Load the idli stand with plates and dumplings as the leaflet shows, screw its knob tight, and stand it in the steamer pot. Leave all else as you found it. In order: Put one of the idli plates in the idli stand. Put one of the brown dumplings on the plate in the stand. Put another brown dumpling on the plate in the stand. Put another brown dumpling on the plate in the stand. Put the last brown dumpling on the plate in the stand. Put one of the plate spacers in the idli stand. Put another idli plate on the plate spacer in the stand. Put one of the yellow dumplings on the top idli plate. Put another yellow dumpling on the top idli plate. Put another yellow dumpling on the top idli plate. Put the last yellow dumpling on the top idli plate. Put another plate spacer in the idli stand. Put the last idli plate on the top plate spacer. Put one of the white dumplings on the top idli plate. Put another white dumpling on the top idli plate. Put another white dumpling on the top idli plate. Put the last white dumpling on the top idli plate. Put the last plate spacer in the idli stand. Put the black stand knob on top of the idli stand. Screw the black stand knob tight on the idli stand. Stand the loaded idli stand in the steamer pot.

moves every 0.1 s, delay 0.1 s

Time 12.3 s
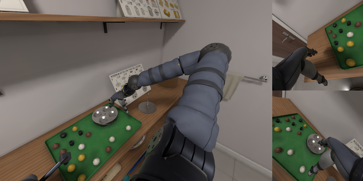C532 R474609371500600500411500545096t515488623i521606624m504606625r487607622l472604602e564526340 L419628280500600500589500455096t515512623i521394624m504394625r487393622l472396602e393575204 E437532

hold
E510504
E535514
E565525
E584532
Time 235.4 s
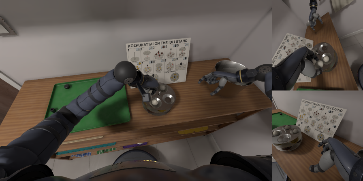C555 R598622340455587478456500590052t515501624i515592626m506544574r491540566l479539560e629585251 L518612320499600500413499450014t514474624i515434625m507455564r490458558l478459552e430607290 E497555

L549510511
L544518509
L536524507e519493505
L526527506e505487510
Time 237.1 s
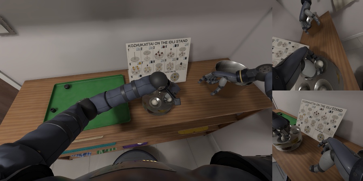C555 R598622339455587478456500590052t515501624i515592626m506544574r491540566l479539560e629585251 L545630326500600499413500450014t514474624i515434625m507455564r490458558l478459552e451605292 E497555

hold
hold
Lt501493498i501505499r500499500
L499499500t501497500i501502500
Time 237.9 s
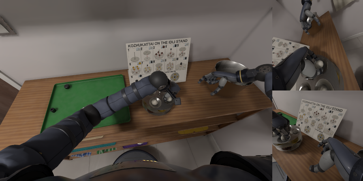C555 R598622340455587478456500590052t515501624i515592626m506544574r491540566l479539560e629585251 L545628326500600500413500450017t514476624i515432625m507455564r490459558l478459552e452605292 E497555

L498482499t500508500i500492500m500501503r500500502l500500502e493483516
L488476500499498500500m500501506r500500504l500500503e483479519
L476473500499496499500i500495500m500501507r500501503l500500503e475482515
L465473499498495498500i500498500m500500506r500500502l501502504e469490507
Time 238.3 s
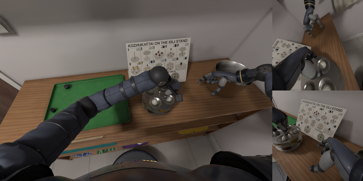C555 R598622339455587478456500590052t515501624i515592626m506544574r491540566l479539560e629584251 L542619326500600499414500448028t514483624i515424625m507457569r490459561l478459554e445597299 E497555

L456476498497495499500t501500500r500500502
L451482498497494499500r500500502l500500502
L449489499497493498500m500500501r500500502l500500502
L447495499497493498500r500500502e459511483
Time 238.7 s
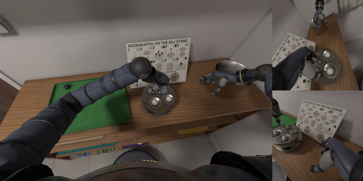C555 R598622339455587478456500590052t515501624i515592626m506544574r491540566l479539560e630585251 L525611325503600497419500442029t515484624i515423625m507457573r490459563l479460558e433597299 E497555

L446499498497493499500r500500502e459511479
L446503498497493499500r500500502
L447505499497493498500
L447507498497493498500
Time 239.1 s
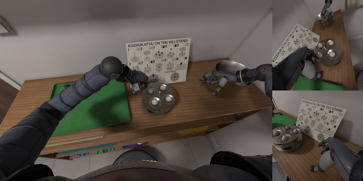C555 R598622339455587478456500590052t515501624i515592626m506544574r491540566l479539560e629585251 L502610324506600494425500433029t515484624i515423625m507457574r490460565l478460559e414600290 E497555

L447508498497492498500
L447509498497492498500
L448510498497492497500
L448511499497492497500
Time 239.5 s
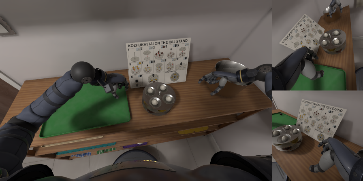C555 R598622339455587478456500590052t515501624i515592626m506544574r491540566l479539560e630585251 L479613323511599490434500425029t515484624i515423625m507457574r490459566l478460559e394600275 E497555

L448512499498492497500
L449513498498492497500
L449514498497492497500
L449514498498492497500
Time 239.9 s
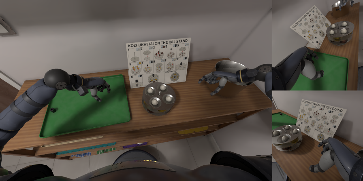C555 R598622339455587478456500590052t515501624i515592626m506544574r491540566l479539560e630585251 L453619323518598488445500416029t515484624i515423625m507457574r490459566l478460559e374591251 E497555

L449515498498492497500
L449515498498492497500
L449515499498492497500
L449516498498492497500
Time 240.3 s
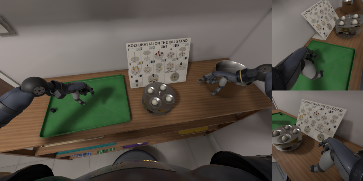C555 R598622340455587478456500590052t515501624i515592626m506544574r491540566l479539560e630585251 L431625322525596488456500410029t515484624i515423625m507457574r490459566l478460559e365577237 E497555

L449516498499492497500
L450516498499492497500
L450517498499493497500
L449517498499493498500
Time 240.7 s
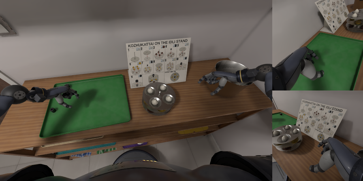C555 R598622340455587478456500590052t515501624i515592626m506544574r491540566l479539560e630585251 L411631321530595489466500406029t515484624i515423625m507457574r490459566l478460559e362567231 E497555

L450517498499493498500
L452516498499494497500
L454515497499495497500
L459513497499495498500
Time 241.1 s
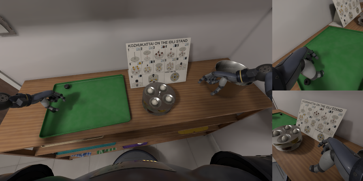C555 R598622339455587478456500590052t515501624i515592626m506544574r491540566l479539560e630585251 L387639320536593492477501403029t515484624i515423625m507457574r490459566l478460559e362567228 E497555

L465510498499496499500
L472507499499497499500
L480505500
L489502500500499500500
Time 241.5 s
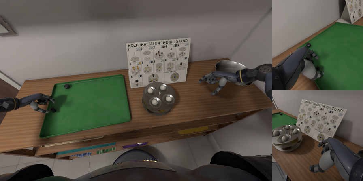C555 R598622340455587478456500590052t515501624i515592626m506544574r491540566l479539560e630585251 L373643320539592493482500402029t515484624i515423625m507457574r490459566l478460559e364572228 E497555

hold
hold
hold
L500508500t500495500i500505500
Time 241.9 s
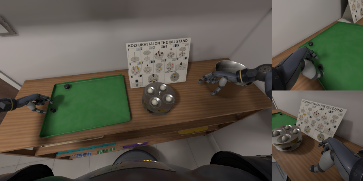C555 R598622340455587478456500590052t515501624i515592626m506544574r491540566l479539560e629585251 L370644320539592493483500402029t515484624i515423625m507457574r490459566l478460559e364573228 E497555

L500516500
L500518500t500495500i500505500
L500517500t500496500i500504500
L500513500t500496500i500504500
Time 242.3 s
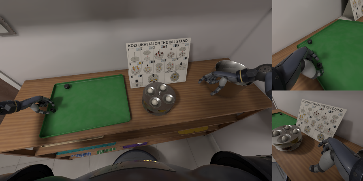C555 R598622339455587478456500590052t515501624i515592626m506544574r491540566l479539560e630585251 L370651320539592493483500402020t515478624i515429625m507457574r490459566l478460559e366580229 E497555

L501508500t500496500i500505500
L500504500t500496500i500505500
L500501500t500495500i500505500
Lt499495500i500505500
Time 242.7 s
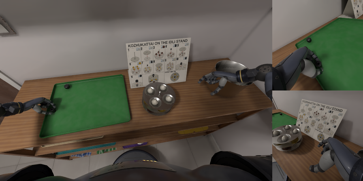C555 R598622339455587478456500590052t515501624i515592626m506544574r491540566l479539560e629585251 L370653320539592493483500402013t515474625i515434625m507457574r490459566l478460559e367581229 E497555

Lt499495500i500505500
Lt500498499i500502499
Lt501494498i501506498m500500499r500500498l501500499
Lt501492497i501508497m500500497r500500497l501500497
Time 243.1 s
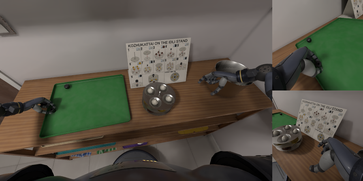C555 R598622339455587478456500590052t515501624i515592626m506544574r491540566l479539560e630585251 L370653320539592493483500402010t515471624i515437625m507457574r490459566l479460559e367581229 E497555

Lt501491498i501508498r500500497
Li501508498m500500497r500500497l501500497
Lm500500497r500500497e504508498
Lm500500497r500500497l500500498e509519496
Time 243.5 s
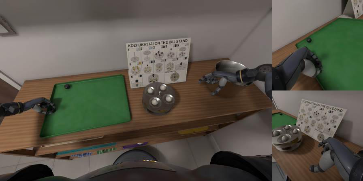C555 R598622339455587478456500590052t515501624i515592626m506544574r491540566l479539560e630585251 L370653320539592493483500402009t515471624i515437625m507456570r490460562l479460556e367581229 E497555

Lt501491498i502509498m500500497r500500497l500500498e512524495
Lm500500497l500500498e514526497
Lm500500497r500499497l500499498e516526499
Lm500500497l500499498e517526501
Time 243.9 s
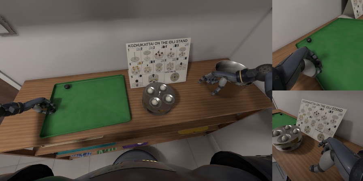C555 R598622340455587478456500590052t515501624i515592626m506544574r491540566l479539560e630585251 L371653320539592493483500402008t515470624i516437626m507456566r490460559l479460553e372591228 E497555

Lm500500497e518526503
Lm500499498r500499499l500499499e513517503
hold
L500500500500500501500
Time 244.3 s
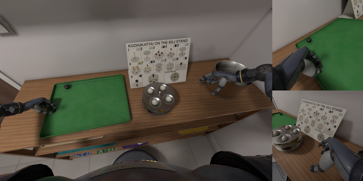C555 R598622339455587478456500590052t515501624i515592626m506544574r491540566l479539560e629585251 L370653319539592493483500401009t515470624i516437626m507456563r490459557l478459551e379601229 E497555

L500500500r499499499
hold
L501498500
L507492501
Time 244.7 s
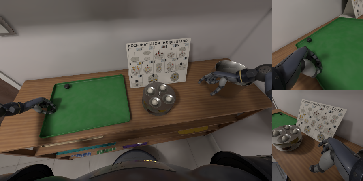C555 R598622339455587478456500590052t515501624i515592626m506544574r491540566l479539560e630585251 L371653320538592493483500401009t515470624i516437626m507455563r490458556l478458551e379601229 E497555

L514485501
L527482502
L539483503
L547485503t502490498i500510497r500499500
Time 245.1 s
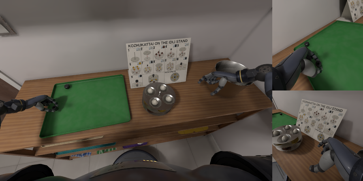C555 R598622339455587478456500590052t515501624i515592626m506544574r491540566l479539560e630585251 L380647321538592493483500401009t515470624i516437626m507455563r490458556l478458551e378601226 E497555

L551486504t502489497i500511496
L552487504
L552488504
L552488504i502510497
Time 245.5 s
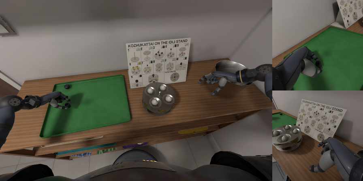C555 R598622339455587478456500590052t515501624i515592626m506544574r491540566l479539560e629585251 L402641322538592493483500401009t516470624i515437625m507455563r490457556l478458551e379602223 E497555

L552487504
L552488504
L552489504500500499500e513515516
L552489505e516518519
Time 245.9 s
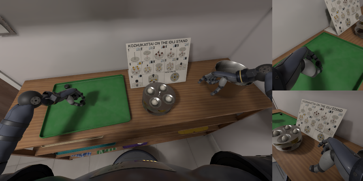C555 R598622340455587478456500590052t515501624i515592626m506544574r491540566l479539560e629585251 L425636324538592493483500401009t516470624i516437625m507455563r490457556l478458551e382605227 E497555

L552489505t501492498i501509498e518518522
L552489504t501490497i501510497e521518524
L552489504i501511497
L552489504
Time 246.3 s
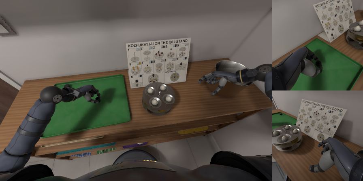C555 R598622339455587478456500590052t515501624i515592626m506544574r491540566l479539560e630585251 L451630326538592493483500401009t516470624i515437625m507455563r490457556l478458551e393615239 E497555

L552490504
L552490504
L552490504
L552489504
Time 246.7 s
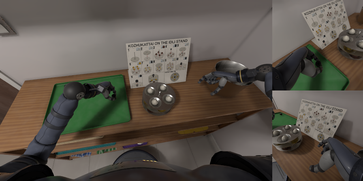C555 R598622339455587478456500590052t515501624i515592626m506544574r491540566l479539560e630585251 L472627328538592493483500401009t516470624i515437625m507455563r490457556l478458551e403620249 E497555

L552490504
L552490504
L553490504e537499529
L553490504e525489536
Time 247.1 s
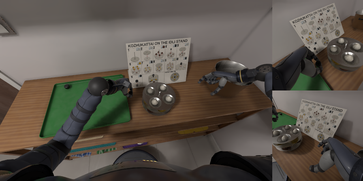C555 R598622339455587478456500590052t515501624i515592626m506544574r491540566l479539560e629585251 L498622330538592493483500402009t516470624i515437625m507455563r490457556l478458551e425623266 E497555

L552490504e517481541
L548490504e521482536
L545491504e530488525
L540492503t500490498e532492515
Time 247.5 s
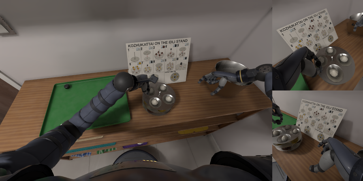C555 R598622339455587478456500590052t515501624i515592626m506544574r491540566l479539560e630585250 L518618332538592493483500401009t516470624i515437625m507455563r490457556l478458551e432617278 E497555

L533493502
L524495501
L516496501
L508498501
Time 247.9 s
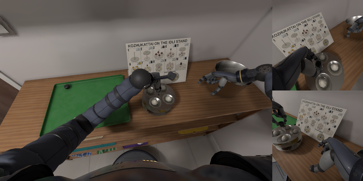C555 R598622340455587478456500590052t515501624i515592626m506544574r491540566l479539560e629585251 L531615333538592493483500402009t516470624i515437625m507455563r490457556l478458551e444614284 E497555

L502499500
hold
hold
L500502500
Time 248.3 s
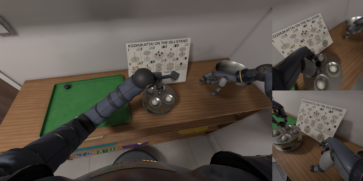C555 R598622339455587478456500590052t515501624i515592626m506544574r491540566l479539560e629585251 L532615333538592493483500402009t516470624i515437625m507455563r490457556l478458551e446614284 E497555

L501504500
L501506500
L500506500
L499505500
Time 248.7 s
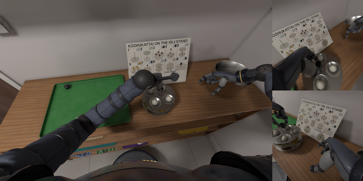C555 R598622339455587478456500590052t515501624i515592626m506544574r491540566l479539560e629585251 L533617333538592493483500402009t516470624i515437625m507455563r490457556l478458551e446614283 E497555

L499505499
hold
L500501500
hold
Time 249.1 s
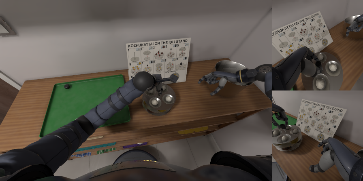C555 R598622339455587478456500590052t515501624i515592626m506544574r491540566l479539560e629585251 L533619333538592493483500402009t516470624i515437625m507455563r490457556l478458551e445615283 E497555

hold
L500506500
L500512500
L499513500
L499511499
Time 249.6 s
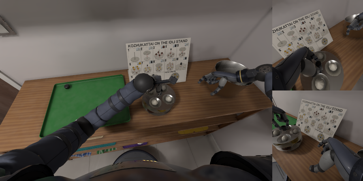C555 R598622339455587478456500590052t515501624i515592626m506544574r491540566l479539560e629585251 L533622333538592493483500402009t516470624i515437625m507455563r490457556l478458551e445616281 E497555

L500510499
L500508500
hold
L500501500t500490497
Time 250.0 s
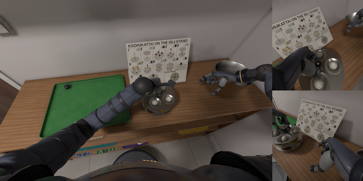C555 R598622339455587478456500590052t515501624i515592626m506544574r491540566l479539560e629585251 L533626333538592493483500402009t516470624i515437625m507455563r490457556l478458551e444617279 E497555

hold
hold
L500499500t500492498i501508498
L500498500t500497499i500503499
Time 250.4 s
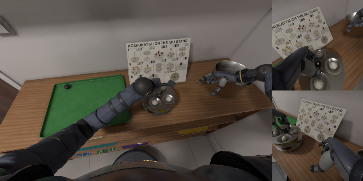C555 R598622339455587478456500590052t515501624i515592626m506544574r491540566l479539560e629585251 L533626333538592493483500402009t515470624i515437625m507455563r490457556l478458551e444617279 E497555

L499496500t500501500i500499500
L497495500t500502500i500498500
L493492501t500503500i500497500
L489489502t500504500i500496500
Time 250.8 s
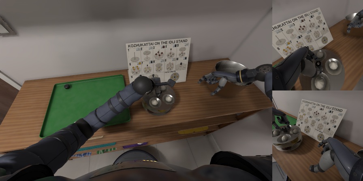C555 R598622339455587478456500590052t515501624i515592626m506544574r491540566l479539560e629585251 L532624333538592493483500402012t515472624i515435625m507455563r490457556l478458551e444617280 E497555

L483486503t500511500i500489500m500501505r500502503l500501501
L478484504t500514500i500486500m500502507r500503504l501502505e485495507
L480480503i500489500m499501507r500502507l500501504e486493509
L484478503m499500506l500501503e488489513
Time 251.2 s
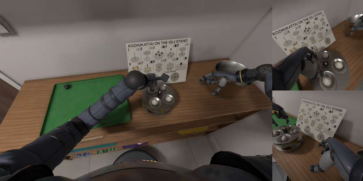C555 R598622339455587478456500590052t515501624i515592626m506544574r491540566l479539560e629585251 L524618334538592493483500401030t515485624i515422626m507457569r490460560l478460554e439615282 E497555

L492485501r500500504l500500502e492490510
hold
Lm500500501r500500502l501500502
L500500500
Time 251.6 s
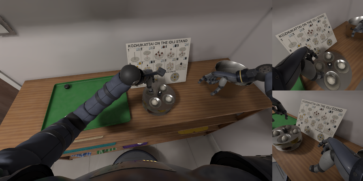C555 R598622339455587478456500590052t515501624i515592626m506544574r491540566l479539560e629585251 L521613335538592493483500401035t515488624i515419626m506457573r490460565l478460557e436612285 E497555

Li500499500l500500502
Lt500502501i501496501m500500505l500500501
Lt500510501i503488501m499495523
Lt500518500i505484500m499472544l501501501
Lt500520498i506481498m500448543
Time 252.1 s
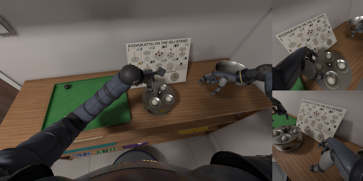C555 R598622339455587478456500590052t515501624i515592626m506544574r491540566l479539560e629585251 L521613335538592493483500402047t515495625i517410627m505455591r490460566l478461559e436612285 E497555

Li505488498m501449525
Li504494498m501464505
Lm501484499
hold
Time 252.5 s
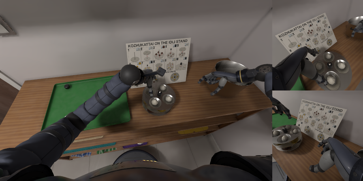C555 R598622339455587478456500590052t515501624i515592626m506544574r491540566l479539560e629585251 L521613335538592493483500402096t515511623i524398625m506396625r490460566l479461560e436612285 E497555

L498500500t500497501i500502500m500505500
L488502502500497501500t500489501i500509499m500513500
L476505505500494502500i500508499m500513500
L464508507500491502500t500488500i500506498m500513500e468496498
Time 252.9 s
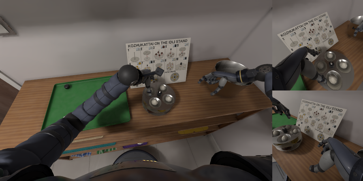C555 R598622339455587478456500590052t515501624i515592626m506544574r491540566l479539560e629585251 L516614336537593495487500401080t515502625i523408626m506406625r490460566l479461560e432613284 E497555

L456510508500489502500t500489500i500509500m500512501e461494497
L453510509500488503500t500488500i500506500m500505500e467498491
L453510509500486504500t500495500i500505500m500505500e473501487
L453510509500485504500t500497500i500504500
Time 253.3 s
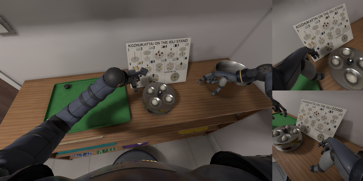C555 R598622339455587478456500590052t515501624i515592626m506544574r491540566l479539560e630585251 L496618340534594502506500400059t515490625i523415625m506416625r490460566l479461560e418611281 E497555

L453510509500485504500t500497500i500502500
L452510509499484504500t501486499i500507500m500507499r500500498l500499498
L451510510499484505500t500497500i500502500m500502500r500500501l500499500
L452511510499484505500t500503500m500498500r500500501
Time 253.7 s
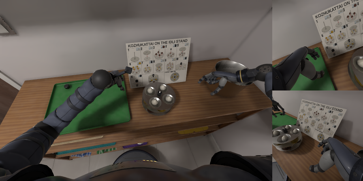C555 R598622340455587478456500590052t515501624i515592626m506544574r491540566l479539560e629585251 L477622344528596508527500404046t515482624i523420625m506422625r490460565l479461559e410611276 E497555

L453511510498483504500i500498500l500500501e483495491
L453510509498483504500
L453510510498483504500t500501500
L453510510497483504500
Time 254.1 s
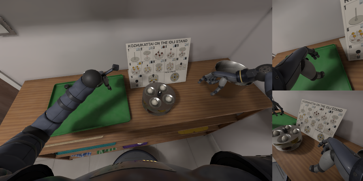C555 R598622340455587478456500590052t515501624i515592626m506544574r491540566l479539560e629585251 L455627348519597511551500414054t515488624i523419625m506419625r490460566l478461560e403610271 E497555

L453510510497483504500
L453510510497483504500e490495498
L453511510497483504500e491494500
L453510510497483504500e493495500
